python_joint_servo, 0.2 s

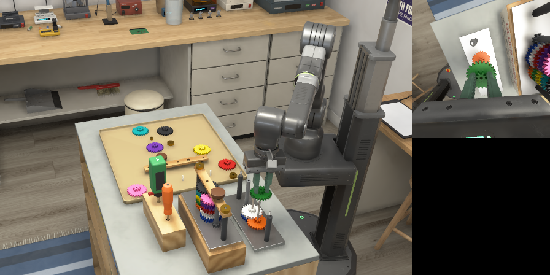R joints -65 38 62 1 81 -27, 331 496 158, 0 1 -100, 100 4 0, 21. Torso joints 393. Base. Camera 657 1629 1084, -12 -83 -55, -99 12 3
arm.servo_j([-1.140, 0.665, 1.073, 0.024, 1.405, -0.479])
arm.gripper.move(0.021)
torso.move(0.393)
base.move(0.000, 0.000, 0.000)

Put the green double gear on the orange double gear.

arm.servo_j([-1.140, 0.676, 1.100, 0.024, 1.368, -0.480])
arm.gripper.move(0.000)
